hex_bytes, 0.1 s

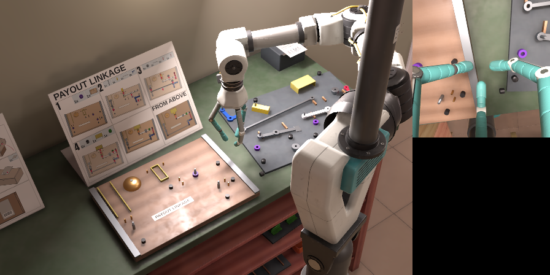R 23 1294 1327, 0 100 0, 99 0 -11, 28, tips 0 -20 200, 18 10 200, -18 10 200. Base. Camera 1395, -3 70 72, 100 4 0

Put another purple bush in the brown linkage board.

8838B387C800800800D61800800800800800800800800800800800800
